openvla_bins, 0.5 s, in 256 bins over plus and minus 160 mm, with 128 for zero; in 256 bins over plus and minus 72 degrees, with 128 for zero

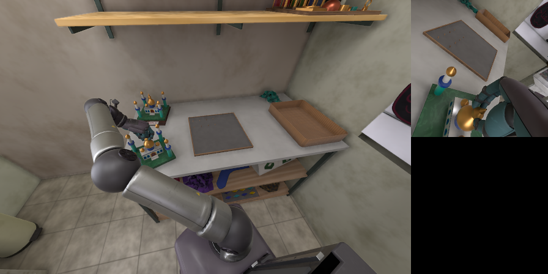R -305 2 703, 3 69 73, 98 -17 13, 13, tips 8 32 123, 23 58 125, 5 62 125, -10 43 56, -22 42 51. Base. Camera 1466, 0 -71 -71

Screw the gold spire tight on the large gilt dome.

128 126 128 129 127 127 1 132 128 127 128 128 128 128 127 127 128 128 128 128 128 128 128 128 128
